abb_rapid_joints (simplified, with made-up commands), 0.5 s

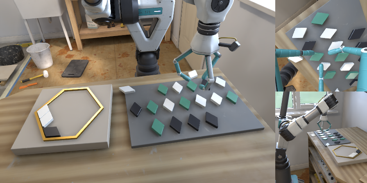R joints 140 6 -103 112 121 -71 154, 470 134 32, 0 -1 -100, 54 -84 0, 48, tips 0 -30 168, 27 15 168, -26 16 169. Torso joints 173. Base. Camera 994 -83 458, -77 1 -63, 5 100 -5
MoveAbsJ [139.8,6.1,-103.2,112.3,121.1,-70.8,153.8], v10, fine, tool0;
g_MoveTo 48.3;
Set_thumb [0.0,-30.2,168.2];
Set_index [26.5,15.4,168.3];
Set_middle [-26.5,15.6,169.0];
Set_torso [173.0];
Set_base [0.0,0.0,0.0];

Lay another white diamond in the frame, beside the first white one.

MoveAbsJ [137.6,-8.3,-101.0,101.1,121.3,-70.6,157.2], v300, fine, tool0;
g_MoveTo 48.8;
Set_thumb [0.0,-30.0,167.7];
Set_index [26.1,15.3,168.1];
Set_middle [-26.2,15.5,168.9];
Set_base [0.0,-0.1,0.0];
